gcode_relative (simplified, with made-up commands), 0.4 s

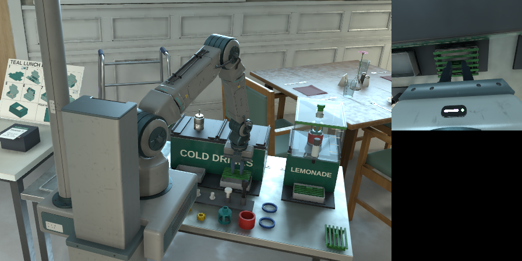R 587 -173 776, 19 3 -98, 5 -100 -2, 23. Base. Camera -857 -427 1620, 87 26 -42, 30 -95 3

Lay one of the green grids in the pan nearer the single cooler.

G91 G1 X-0.3 Y-0.3 Z-20.8 A0.0 B0.0 C0.0 S0.0
